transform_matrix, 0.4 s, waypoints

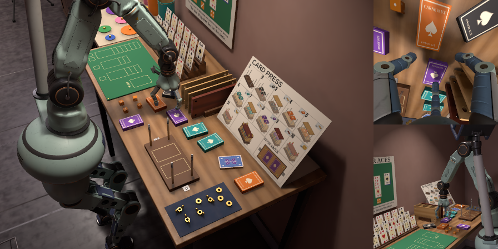R 349 -42 63, -1 2 -100, 98 -21 -1, 87, tips 0 -52 147, 44 26 147, -45 25 147. Base. Camera -105 -1112 1079, 32 63 -71, 89 -45 0
matrix: 0.207 0.978 -0.006 0.349 0.978 -0.207 0.018 -0.042 0.017 -0.010 -1.000 0.063; gripper: 0.087; thumb: 0.000 -0.052 0.147; index: 0.044 0.026 0.147; middle: -0.045 0.025 0.147
base: 0.000 0.000 0.000

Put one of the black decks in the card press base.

matrix: 0.653 0.757 -0.001 0.425 0.757 -0.653 0.009 0.067 0.006 -0.006 -1.000 0.052; index: 0.045 0.026 0.147; middle: -0.045 0.026 0.147
